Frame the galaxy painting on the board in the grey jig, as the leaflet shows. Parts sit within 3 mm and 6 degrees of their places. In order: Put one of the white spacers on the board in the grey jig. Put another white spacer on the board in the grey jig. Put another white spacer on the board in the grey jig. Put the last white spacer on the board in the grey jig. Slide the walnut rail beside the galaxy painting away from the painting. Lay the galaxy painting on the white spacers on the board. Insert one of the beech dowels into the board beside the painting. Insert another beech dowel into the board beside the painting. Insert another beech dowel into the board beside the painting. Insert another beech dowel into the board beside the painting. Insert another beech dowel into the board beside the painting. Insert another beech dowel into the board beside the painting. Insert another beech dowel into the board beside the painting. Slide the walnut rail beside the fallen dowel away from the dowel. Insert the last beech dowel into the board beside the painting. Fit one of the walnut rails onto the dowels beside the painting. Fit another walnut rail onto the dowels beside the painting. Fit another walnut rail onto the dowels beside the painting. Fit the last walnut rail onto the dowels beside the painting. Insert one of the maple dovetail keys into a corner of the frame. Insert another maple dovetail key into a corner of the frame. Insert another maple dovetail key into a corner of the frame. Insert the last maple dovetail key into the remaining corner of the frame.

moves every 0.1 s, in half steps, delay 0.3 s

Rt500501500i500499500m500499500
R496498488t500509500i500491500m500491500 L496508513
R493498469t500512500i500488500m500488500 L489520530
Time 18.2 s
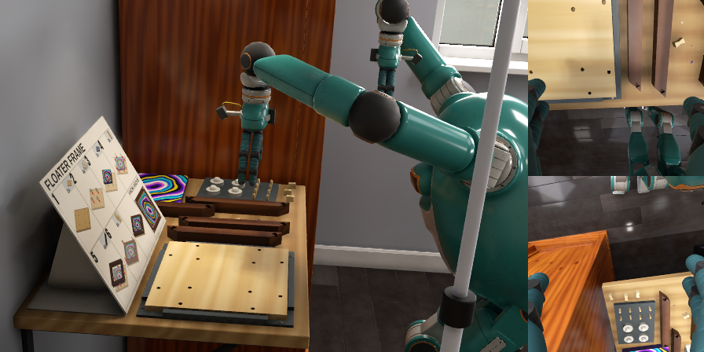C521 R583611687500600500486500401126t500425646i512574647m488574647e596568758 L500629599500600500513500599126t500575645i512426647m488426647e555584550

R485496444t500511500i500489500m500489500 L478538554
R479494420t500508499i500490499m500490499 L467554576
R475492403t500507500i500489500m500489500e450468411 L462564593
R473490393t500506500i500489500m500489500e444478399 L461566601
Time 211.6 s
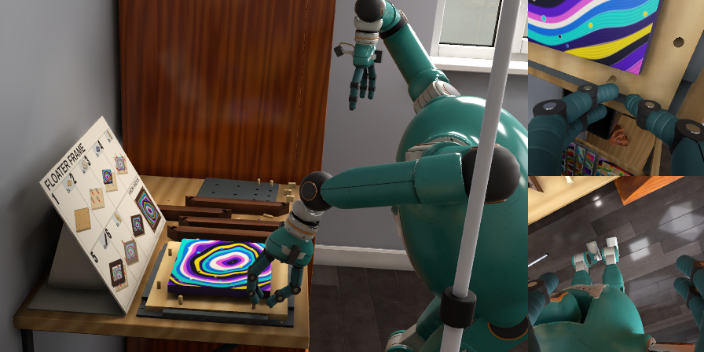C521 R569612690500600500540500592112t500435645i512564647m488565646e595573756 L510668531463593495592538512009t500517645i512496644m488484646e594590501

L479496505504500459500
L490498504501500480500
hold
hold
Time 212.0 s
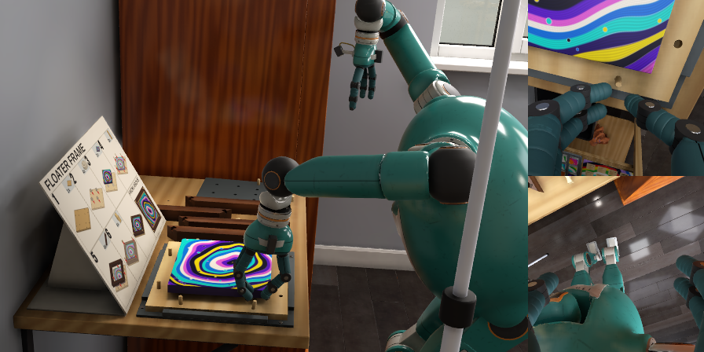C521 R569612690500600500540500592112t500435645i512564647m488565646e595573756 L505666532491600499599509513014t500517645i512487646m488484646e577592502

hold
hold
L502516502
L506530501
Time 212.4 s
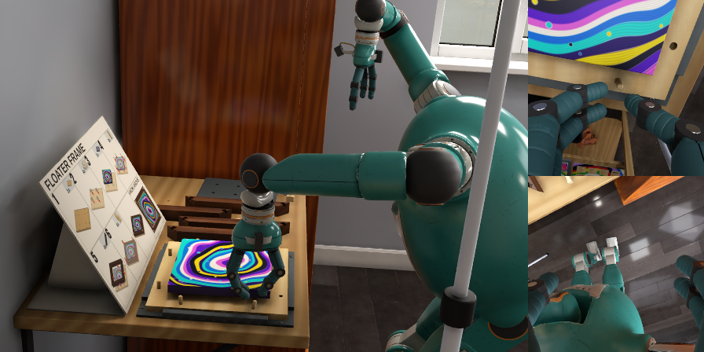C521 R569612690500600500540500592112t500435645i512564647m488565646e595573756 L504665532500600500599500513015t500517645i512484647m488484646e571593503

L504534499
L502530500
L500518500
L500506500
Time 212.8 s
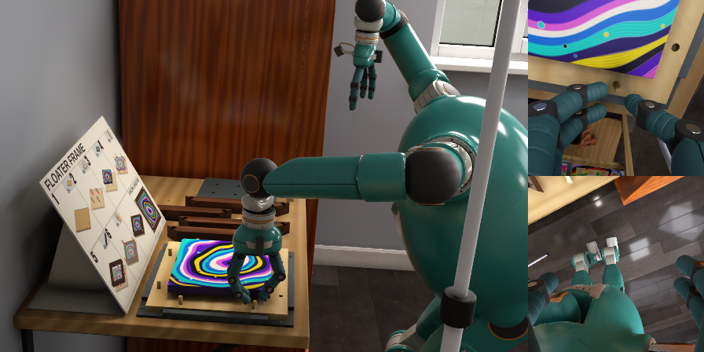C521 R569612690500600500540500592112t500435645i512564647m488565646e595573756 L505669533500600500599500513015t500517645i512484647m488484646e571593503

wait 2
Lt500495500i500505500m500504500
hold
Lt500495500i500505500
Lt500495500i500505500m500504500
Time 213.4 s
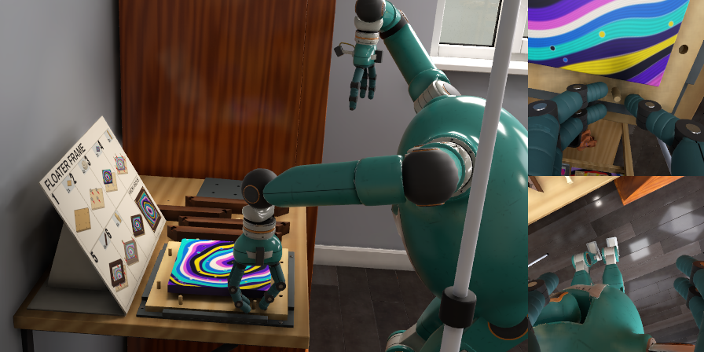C521 R569612690500600500540500592112t500435645i512564647m488565646e595573756 L505673532500600500599500513015t500517645i512484647m488484646e570594503

Lt500495500i500505500m500504500
Lt500495500i500505500m500504500
Lt500500499i500501500m500504501
Lt500501499i500500499m500504500
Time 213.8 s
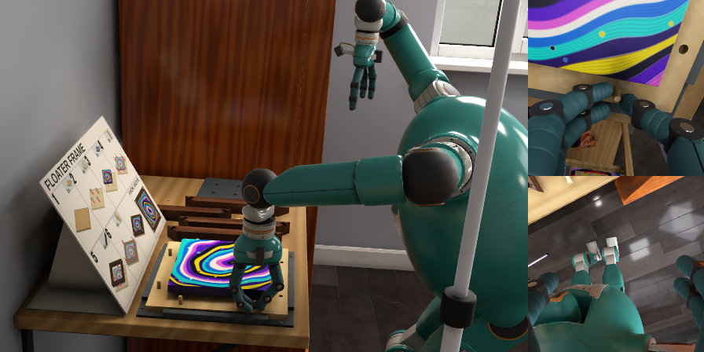C521 R569612690500600500540500592112t500435645i512564647m488565646e595573756 L505673532500600500599500513006t500512645i512489647m488487646e570594503

Lm500505500
Lt500495499i500505499m500501499
Lt500491497i500507498m500502498
Lt500490497i500508498m500503498
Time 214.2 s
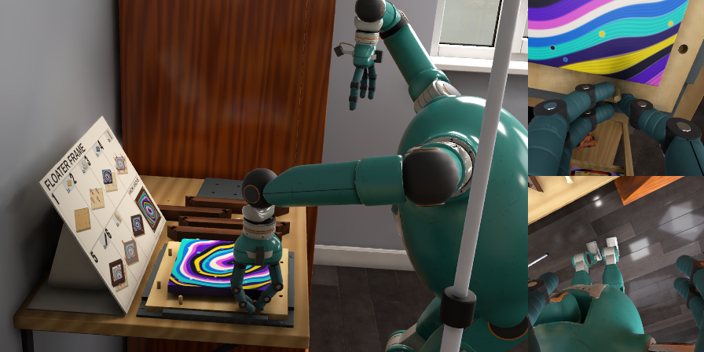C521 R569612690500600500540500592112t500435645i512564647m488565646e595573756 L505673532500600500599500513002t500510646i512490647m488492647e570594503

Lt500494498i500506498m500501499
Lt500497499i500505498m500498501
hold
L498500500
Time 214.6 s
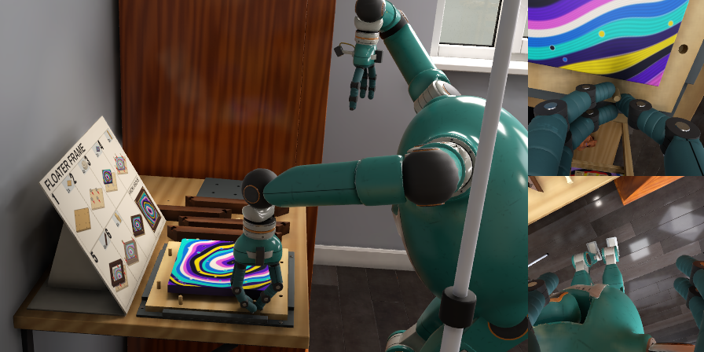C521 R569612690500600500540500592112t500435645i512564647m488565646e595573756 L505673532500600500599500513000t500509645i512491647m488495645e570594503

hold
L498500500
L496500501
hold
L498500500t500495498
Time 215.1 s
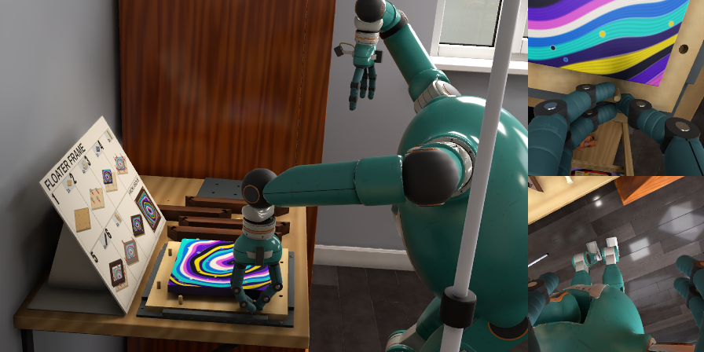C521 R569612690500600500540500592112t500435645i512564647m488565646e595573756 L505673532500600500599500513000t500509646i512491647m488494646e570594503

Li500505498m500501499
Lt500494497i500506498
Lt500497499i500503499m500501500
Lt500501500i500501500m500499501
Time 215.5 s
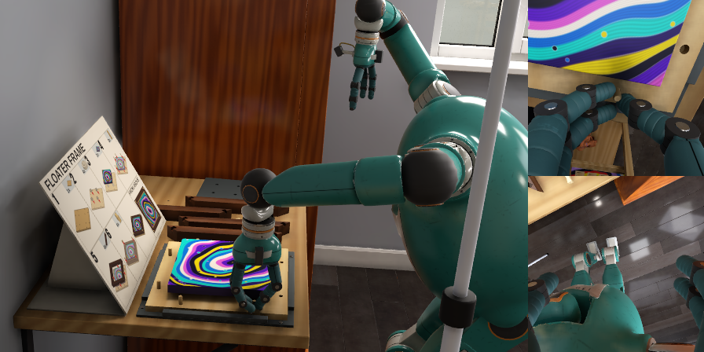C521 R569612690500600500540500592112t500435645i512564647m488565646e595573756 L505673532500600500599500513000t500509646i512491647m488494646e570594503

Lt500502501i500499500m500497501
Lt500503500i500497499m500496500
Lt500504500i500496500m500495500
Lt500506499i500494499m500494500
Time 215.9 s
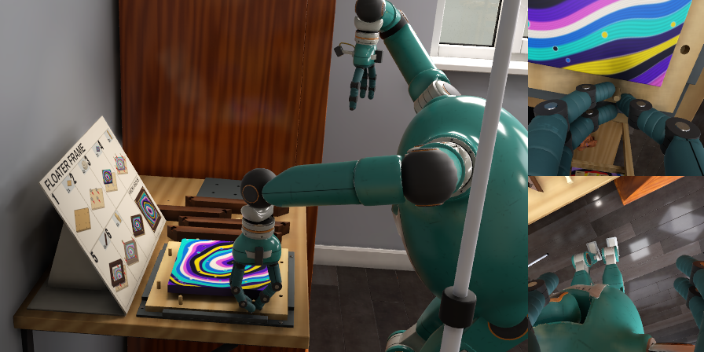C521 R569612690500600500540500592112t500435645i512564647m488565646e595573756 L505673532500600500599500513000t500510646i512491648m488494646e570594503

Lm500494501
Lt500503500i500497500
Li500499500
hold
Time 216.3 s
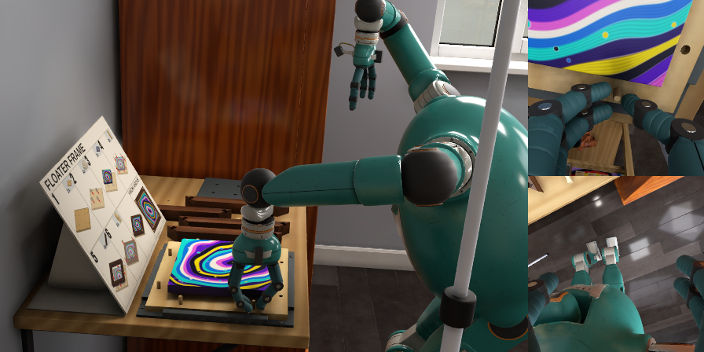C521 R569612690500600500540500592112t500435645i512564647m488565646e595573756 L505673532500600500599500513010t500515646i512487647m488489646e570594503

L500496500
L500488500
L504480499499500508500
L510478498499500520500
L516484498497500531500
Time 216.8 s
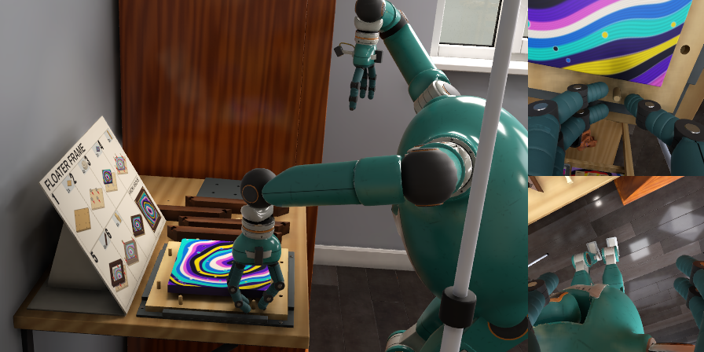C521 R569612690500600500540500592112t500435645i512564647m488565646e595573756 L505672532500600500599500513014t500517646i512485647m488486647e570594503

L522492497495500535500e575490490
L522500497497500535500
L520502497497498533500
L514504498498500525500
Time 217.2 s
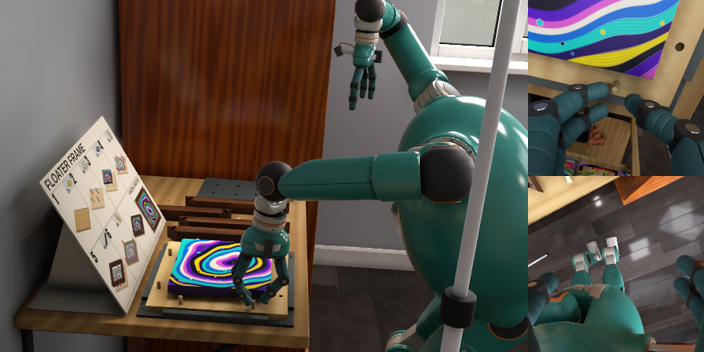C521 R569612690500600500540500592112t500435645i512564647m488565646e595573756 L506669532490599499599510513014t500517646i512485647m488486647e579591502

L508508501500500512500
L502508500
L500506500
L500506500
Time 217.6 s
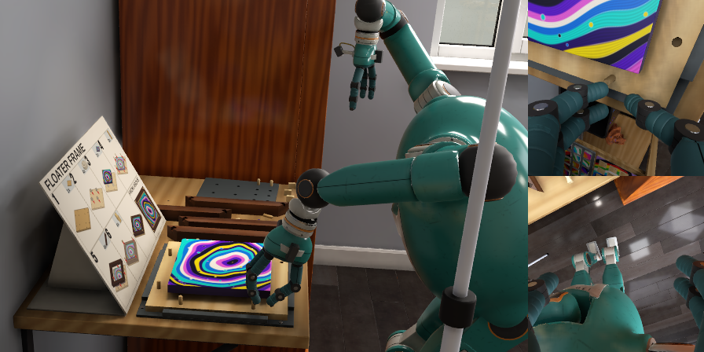C521 R569612690500600500540500592112t500435645i512564647m488565646e595573756 L510669531464593495592536512014t500517646i512485647m488485647e593589501

L502510502
L502512502
L502514500
L500518500
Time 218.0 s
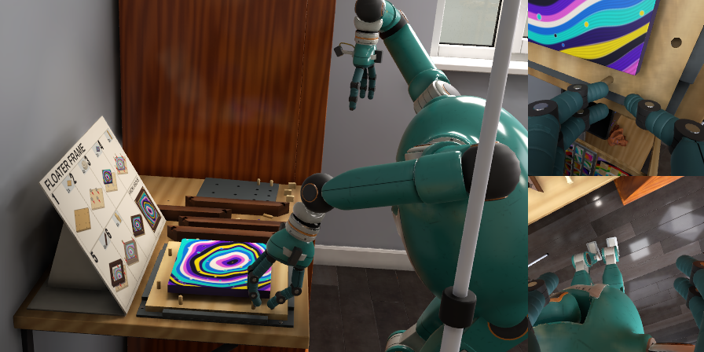C521 R569612690500600500540500592112t500435645i512564647m488565646e595573756 L510670531463593495592538513014t500517646i512485647m488485647e593589501

L496520499
L494522499i500502501
L493522497i500503502
L498522498
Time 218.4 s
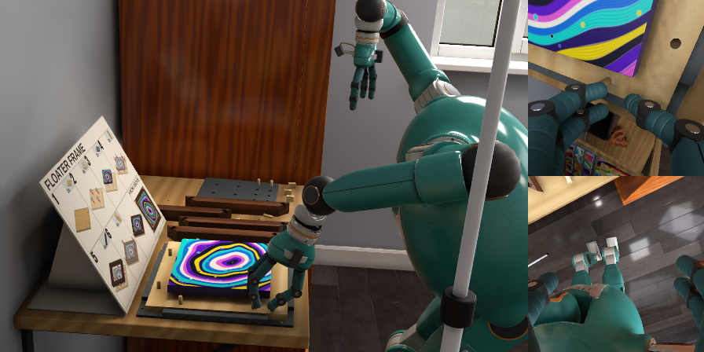C521 R569612690500600500540500592112t500435645i512564647m488565646e595573756 L510671532462592495591539513015t500517646i512484646m488485647e593589501

L506524499i500501504
L512524500
L516526500i500501504
L510526500
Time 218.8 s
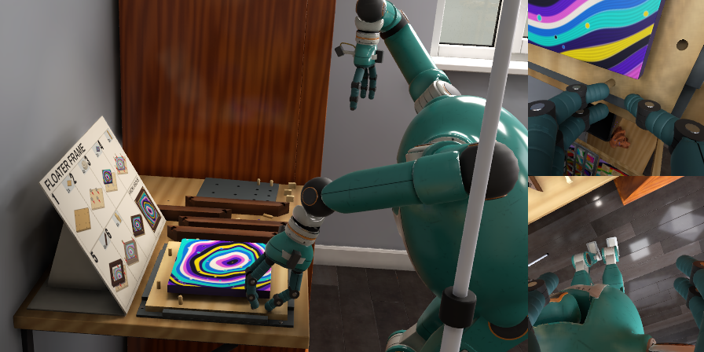C521 R569612690500600500540500592112t500435645i512564647m488565646e595573756 L509671532460592496591540513014t500517646i512486644m488485647e592589501

L500526498i500506502
L493524497i500508501
Li500508501
L498526498i500507501
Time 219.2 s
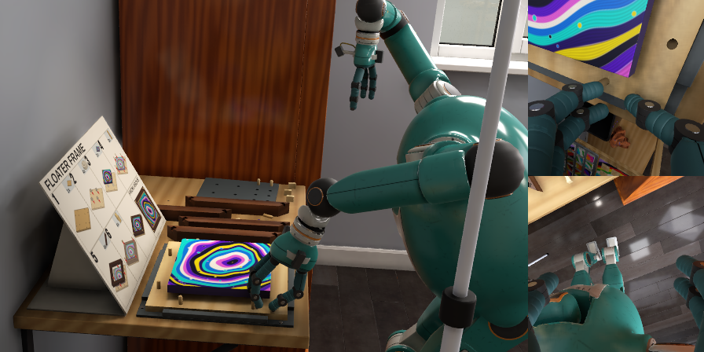C521 R569612690500600500540500592112t500435645i512564647m488565646e595573756 L511671532460591496590541513017t500517646i512480648m488485647e594588502

hold
Li500506501
L500522498m500499500
L500514498
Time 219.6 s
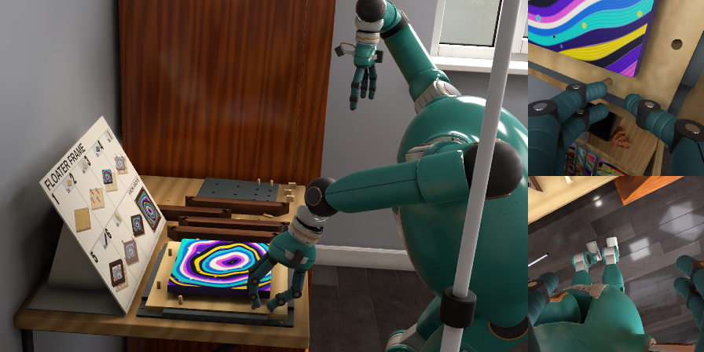C521 R569612690500600500540500592112t500435645i512564647m488565646e595573756 L510671532459591496590541513015t500517646i512483647m488485647e594589501

L500506498i500506500
L498500498
L500490498i500505499e498504498
L500478500e506506497
L500464510500502498500i500499499e502504500
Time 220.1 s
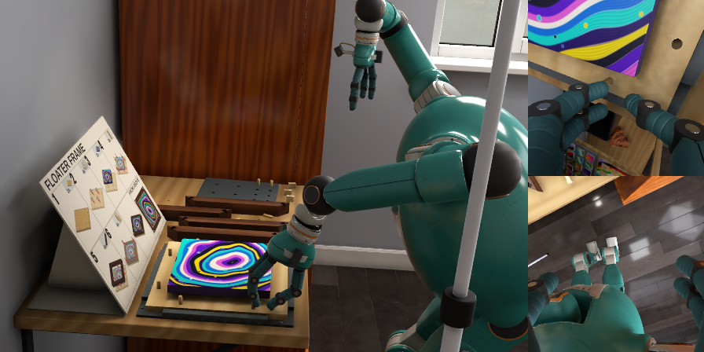C521 R569612690500600500540500592112t500435645i512564647m488565646e595573756 L510670532461592496591539513014t500517646i512485648m488485647e593589502

L498450529500506498500i500496499e496500501
L497448559499510496500e475504498
L496460592499512494500e441510499
L496476614499516494500i500498500
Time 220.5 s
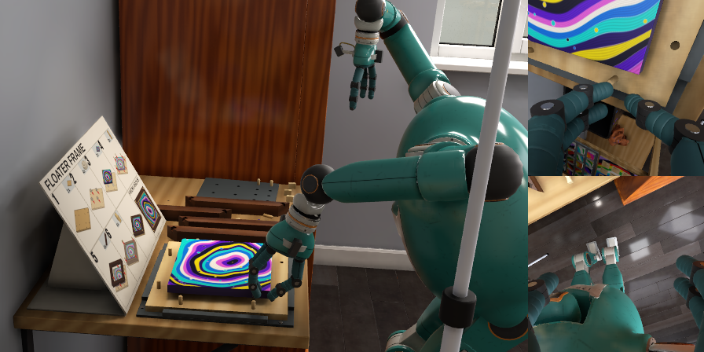C521 R569612690500600500540500592112t500435645i512564647m488565646e595573756 L510665533463593496592537512013t500517646i512489647m488485647e594589501

L496490620501518494500
L495496622501518492500
L495500622501520492500
L495500624501522492500
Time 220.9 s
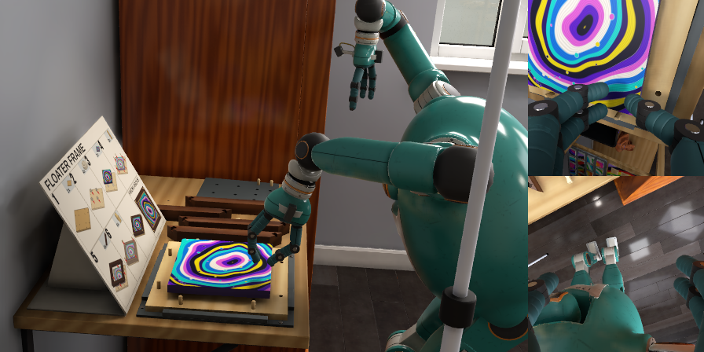C521 R569612690500600500540500592112t500435645i512564647m488565646e595573756 L509657554466594499594534502014t500517646i512485646m488485647e583591501

L495500622499524492500e376516562
L495500622498524490500e380512577
L495500624498524490500
L497502624498526490500
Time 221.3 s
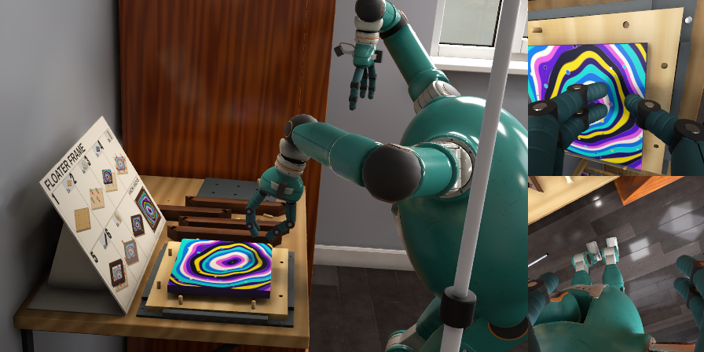C521 R569612690500600500540500592112t500435645i512564647m488565646e595573756 L508656580472596504595528487015t500517646i512484646m488485647e557595508

L497500624497526492500
L495500622497526492500
L495500624497526492500e436506619
L495500624497526492500e450500619
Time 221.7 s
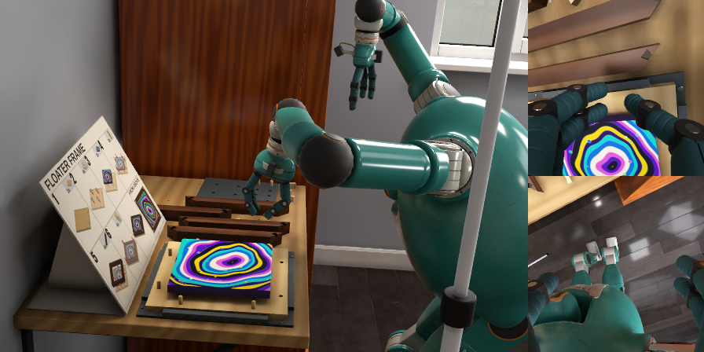C521 R569612690500600500540500592112t500435645i512564647m488565646e595573756 L506656607480598506593521469015t500517646i512484646m488485647e532598527

L497500624497526492500
L495500622497524492500
L495502622495524493500
L497500624495524495500
